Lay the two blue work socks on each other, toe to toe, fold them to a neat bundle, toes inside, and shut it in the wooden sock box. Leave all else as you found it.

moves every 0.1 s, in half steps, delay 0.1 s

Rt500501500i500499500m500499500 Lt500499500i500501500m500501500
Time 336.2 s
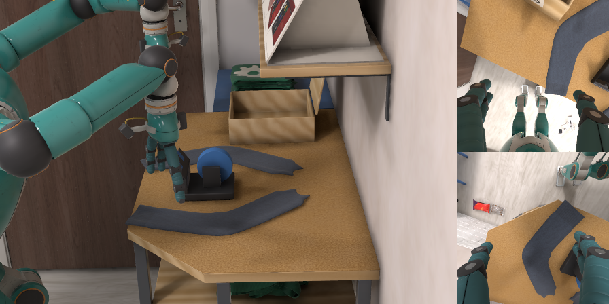C524 R461659582499600500460500592126t500425646i512574647m488574647e411618530 L449652698500600499539499408126t500575645i512426647m488426647e398606751

R500488500t500509500i500491500m500491500 L500488500t500491500i500509500m500509500
R500470500t500512500i500488500m500488500 L500470500t500488500i500512500m500512500
R500460500t500511500i500489500m500489500 L500460500t500489500i500511500m500511500
R500462500t500508499i500490499m500490499 L500462500t500492500i500511500m500511500
R500474500t500506500i500489500m500489500 L500474500t500493500i500511500m500511500
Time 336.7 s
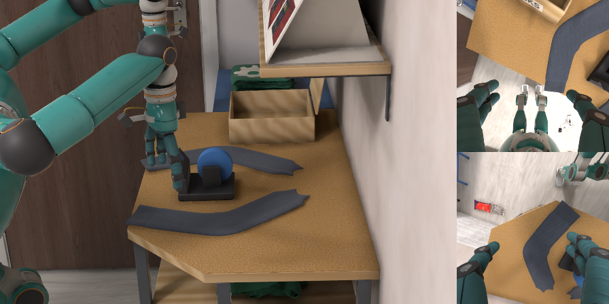C524 R461652582499600500460500592106t500438646i512561647m488561647e412617531 L449645698501600499539499408107t500563646i512439647m488439647e397604750

Rt500506500i500489500m500489500 Lt500494500i500511500m500511500
Rt500506500i500488500m500488500 L500498500t500494500i500511500m500511500
R500500500t500507500i500489500m500489500 Lt500494500i500511500m500511500
Rt500508500i500489500m500489500 Lt500493500i500511500m500511500
Rt500508500i500488500m500488500 Lt500492500i500511500m500511500 B501499497
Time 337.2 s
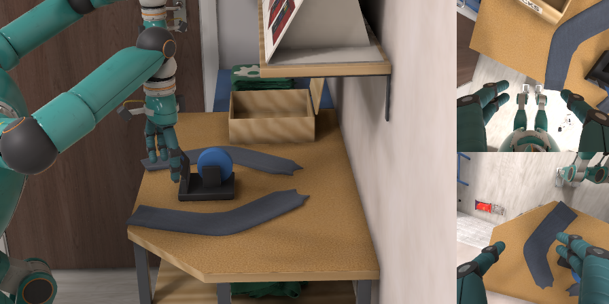C524 R461650582499600499460500592077t500448646i512542647m488542647e413617532 L448643698500600499539499408078t500552646i512457647m488457647e397603749

Rt500509500i500488500m500488500 Lt500491500i500512500m500512500 B505497487
Rt500509500i500488500m500488500 Lt500491500i500512500m500512500 B510493473
Rt500509500i500488500m500488500 Lt500491500i500512500m500512500 B514489459
Rt500511500i500489500m500489500 Lt500490500i500512500m500512500 B518486447
Rt500512500i500494500m500494500 Lt500489500i500506500m500506500 B521484438
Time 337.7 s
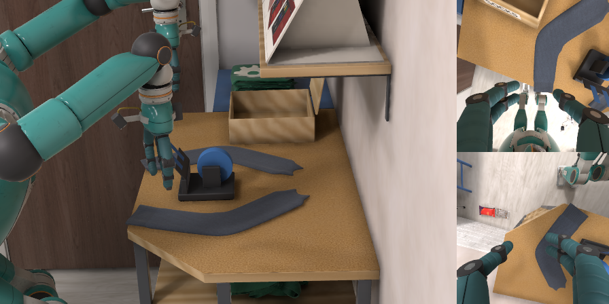C524 R460650569499600499469500595049t500461646i512527647m488527647e408617525 L459643686500600499530499405050t500540646i512473647m488473647e409603743

Rt500512500i500496500m500496500 Lt500488500i500505500m500505500 B523482432
Rt500509500 Lt500487499 B524481429
Rt500507498i500493498m500493498 Lt500493498i500507498m500507498 B524481428
Rt500504500i500499500m500499500 Lt500496500i500501500m500501500 B523482431
Rt500507498i500496499m500496499 Lt500498500i500499500m500499500 B521483437
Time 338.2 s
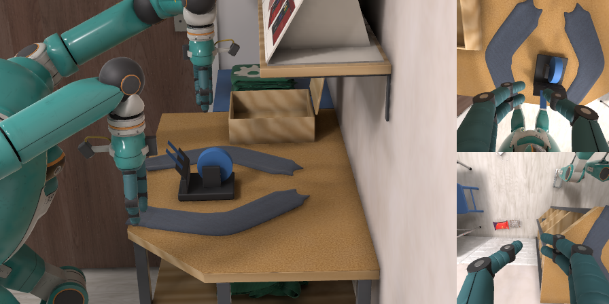C524 R451650533499600500496500600026t500475645i512519646m488519646e389617505 L480643646500600499504499400026t500524645i512481646m488481646e446603715

Rt500513496i500492497m500492497 B518486447
Rt500501500i500502500m500502500 B515489458
Lt500499500 B511493470
B505496484
Rt500497501
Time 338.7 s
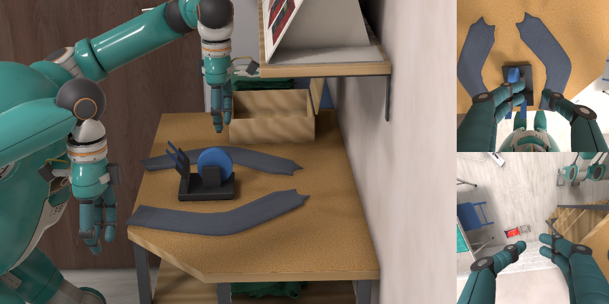C524 R440650511499600500513500599023t500479645i512519646m488519646e372617493 L488643618500600499486499401026t500522645i512479647m488479647e469603688

hold
hold
hold
hold
hold
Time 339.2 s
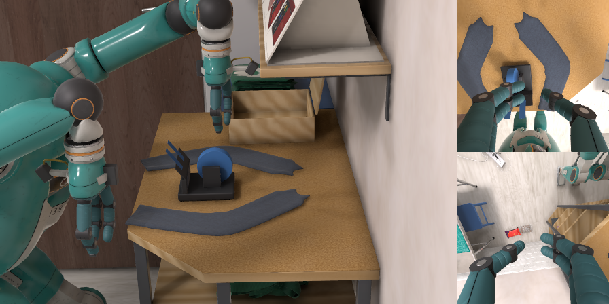C524 R439650511499600500513500599025t500478645i512520646m488520646e372617493 L487643618500600499487499401026t500522645i512479647m488479647e469603688

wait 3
R500500500500498500500
hold
R500502502502496498500
R500502502502496498500
R498502502502494498500
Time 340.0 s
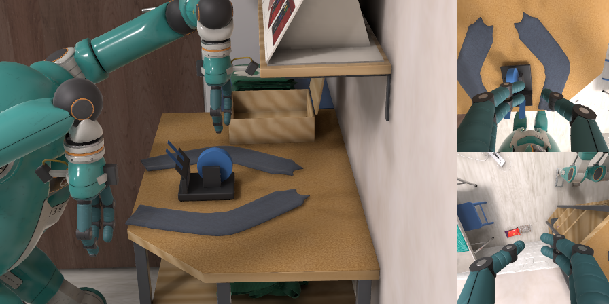C524 R439650512500600500511500599025t500478645i512520646m488520646e371617493 L487643618500600499487499401026t500522645i512479647m488479647e469603688

R498504502502492498500e496510498
R500504502502492498500
R500504504504492496500
R500504504504490496500e496514496
R500504504504490496500
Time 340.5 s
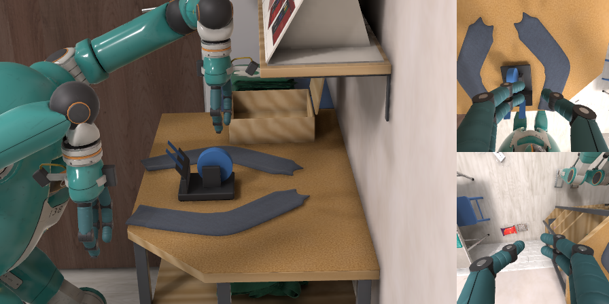C524 R439651513502600504503496600025t500478645i512520646m488520646e370620492 L487643618500600499487499401026t500522645i512479647m488479647e469603688

R501506506504488496500
R501510506506486497500e496518496
R501508508507486495500e498520496
R503508508507486495500e498520496
R503510510507484495500e500520496
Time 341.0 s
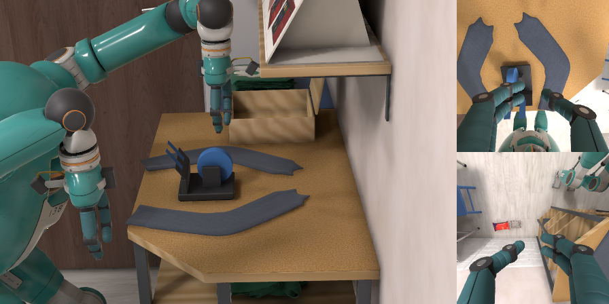C524 R439653514505599509491491599025t500478645i512520646m488520646e369624491 L487643618500600499487499401026t500522645i512479647m488479647e469603688

R505508515507482493500e502522496
R506510517507480493500e504522496
R508512517509478493500e504522496
R510512519509478493500e506520497
R510512523509478493500e510522497
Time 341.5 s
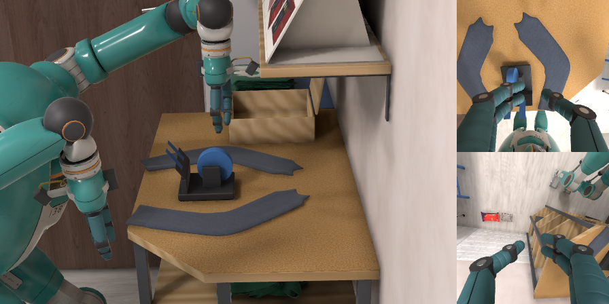C524 R441656519509598518471485595025t500478645i512520646m488520646e370630490 L487643618500600499487499401026t500522645i512479647m488479647e469603688

R512510525509476491500e514526497
R513510527509474489500e514528497
R515510532509472489500e520526498
R517508536509470489500e524530496
R516508540511468489500e526526499
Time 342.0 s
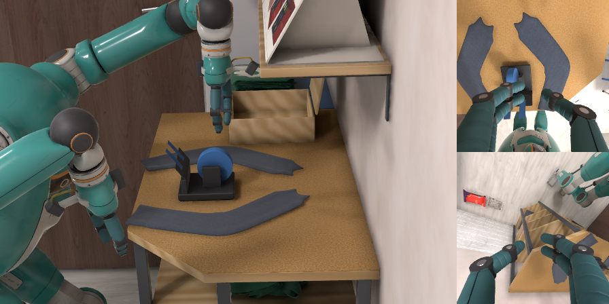C524 R445659527512595529448481583025t500478645i512520646m488520646e375638489 L487643618500600499487499401026t500522645i512479647m488479647e469602688

R518508542509468489500e528524501 Le500502502
R518506544509468489500e534528501 Le500504502
R519500550509466487500e536526502
R519500552509464487500e542522504
R519498554508462485500e540520504
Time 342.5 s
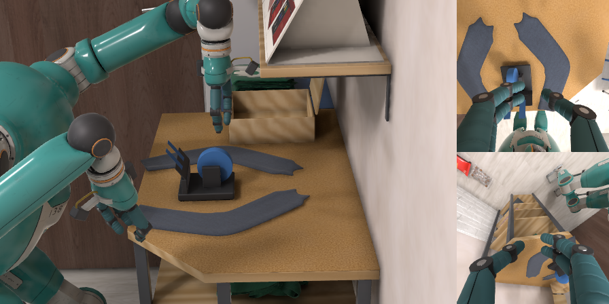C524 R449660538511591540425482563025t500478645i512520646m488520646e382643489 L487643618500600499487499401026t500522645i512479647m488479647e469603688

R516496558508462485500e542512506
R514494562507462487500e549512509
R512490561506460484500e551506511
R510490561504460484500
R508488563504460484500
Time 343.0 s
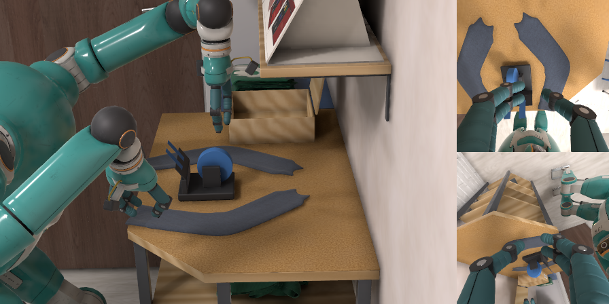C524 R453658556506587549404492526025t500478645i512520646m488520646e398646492 L487643618500600499487499401026t500522645i512479647m488479647e469602688

R506486565504460484500e553494515
R502486562502458484500e549486515
R498484560500460484500e549484517
R496484560500460484500e550478521
R492486560499460486500e546474521
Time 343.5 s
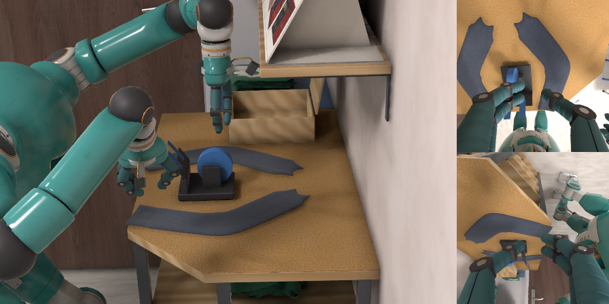C524 R454655574499586551401506487025t500478645i512520646m488520646e413642497 L487643618500600499487499401026t500522645i512479647m488479647e469603688

R488486557497460486500e544466522
R487486551495460485500e540462522
R485486549495462485500e538462524
R483488547493464485500e536462524
R484490541491466487500e532456523
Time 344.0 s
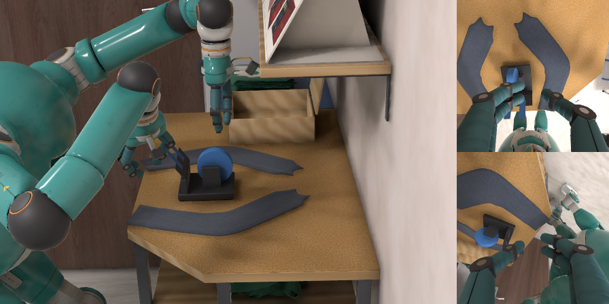C524 R450651588492589546415518451025t500478645i512520646m488520646e424632504 L487643618500600499487499401026t500522645i512479647m488479647e469603688

R482490536491466487500e528454525 Le498496502
R482492534491466487500e522454522
R481496530491468489500e518452524
R481494526491470489500e514452523
R482496522489474489500e512452525
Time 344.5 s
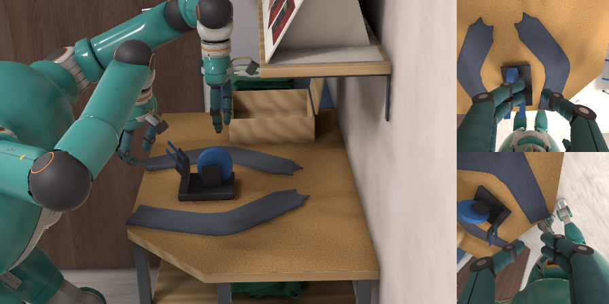C524 R445649597489593534437521425025t500478645i512520646m488520646e430619511 L487643618500600499487499401026t500522645i512479647m488479647e469602688

R484496519489476491500e508452523
R484496515489476491500e504452522
R485498511489476491500e500454520
R485498509489478493500e500456522
R487498507489482493500e498458522
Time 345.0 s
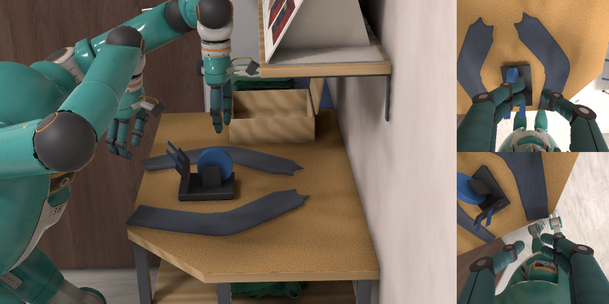C524 R441649601491597523457517412025t500478645i512520646m488520646e431608516 L487643618500600499487499401026t500522645i512479647m488479647e469602688

R489498505489484493500e494458520
R490500503491484493500e492462517
R492500501491486493500e490464517
R492498501490488495500e490466517
R492498499490488495500e490470515
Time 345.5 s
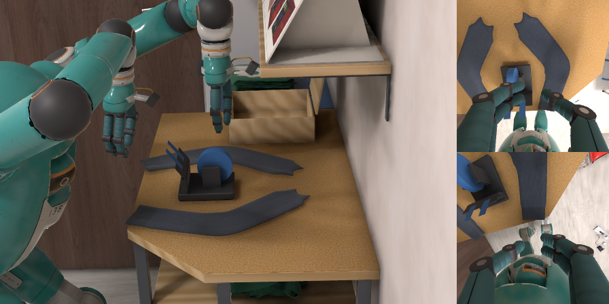C524 R438648602495599511473509404025t500478645i512520646m488520646e429595523 L487643618500600499487499401026t500522645i512479647m488479647e469602688

R494498497492490495500e489472513
R496498498492492495500
R496498498492492497500e493478511
R496500498494492497500
R498500500496494498500e489482507
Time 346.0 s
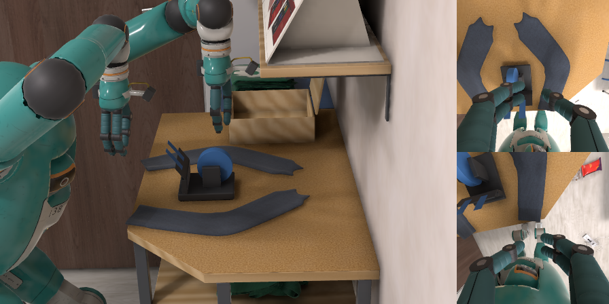C524 R437648601498600503483503402025t500478645i512520646m488520646e427589526 L487643618500600499487499401026t500522645i512479647m488479647e469602688

R498500498496496498500
R498498498496498498500
Re496492504
hold
R500500498500498500500
